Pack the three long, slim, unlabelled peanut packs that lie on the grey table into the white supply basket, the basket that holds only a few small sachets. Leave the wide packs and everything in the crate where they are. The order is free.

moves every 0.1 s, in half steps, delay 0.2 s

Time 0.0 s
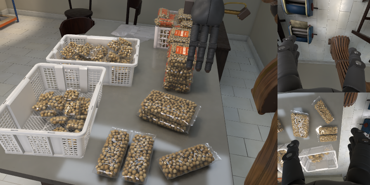C536 R547568398500600500479500402126t500425645i523574647m500574647r477574647e618543433 L472605220500600500521500598126t500576645i523426647m500426647r477426647e533501182

hold
R500494500e500494500 L500494500
R500480500e500480500 L500480500e500480500
R502464500e502462498 L500464500e500466500
R502458498e505450495 L500456500e502460500
R500462498e498462502 L502460498e500462500
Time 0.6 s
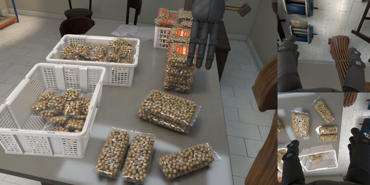C536 R547564398500600500479500402126t500425645i523574647m500574647r477574647e618538433 L472601221500600500521500598126t500576645i523426647m500426647r477426647e533497182

R500474500e491484507 L502474498e498472498
Re493498505 L500492500
hold
R500500500
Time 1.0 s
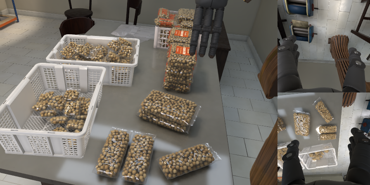C536 R547558398500600500479500402126t500425645i523574647m500574647r477574647e617533434 L472595220500600500521500598126t500576645i523426647m500426647r477426647e533491182

hold
hold
hold
R498502502
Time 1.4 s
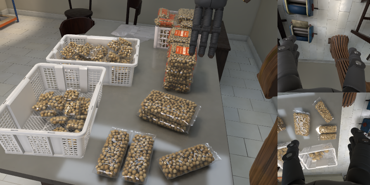C536 R547558398500600500479500402126t500425645i523574647m500574647r477574647e618533433 L472595220500600500521500598126t500576645i523426647m500426647r477426647e533491182

R494508503500498498500
R489518505500496498500
R487524507500494498500
R483534510502490496500
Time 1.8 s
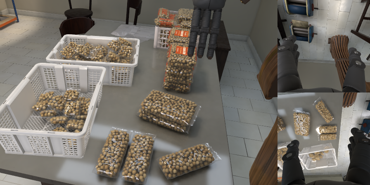C536 R546560399501600500481500402126t500425645i523574647m500574647r477574647e616534434 L472595220500600500521500598126t500576645i523426647m500426647r477426647e533491182

R478542512503490494500
R476550511501488494500
R477558509501488494500
R477566509501486494500
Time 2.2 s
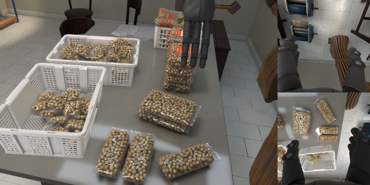C536 R541570401505600501489502401126t500425645i523574647m500574647r477574647e611540437 L472595220500600500521500598126t500576645i523426647m500426647r477426647e533491182

R477574509501486494500
R481580508501484492500
R485586504499484492500e479554506
R490590501499486492500e484568502
